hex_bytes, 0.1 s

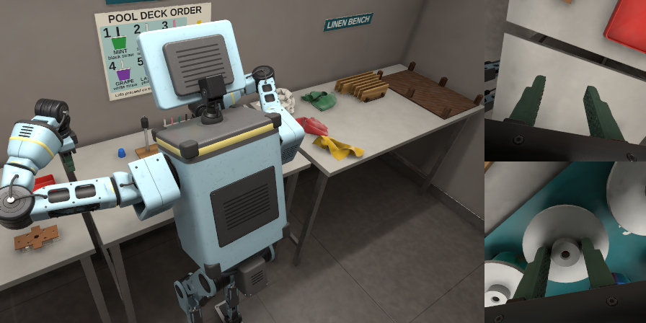R -114 990 1255, 0 100 0, 99 0 10, 38. L -519 821 905, 0 100 0, -63 0 78, 46. Base. Camera 1086, 5 64 76, 100 -9 0

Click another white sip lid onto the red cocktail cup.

80080080080080080094F800800800800800800951800800800
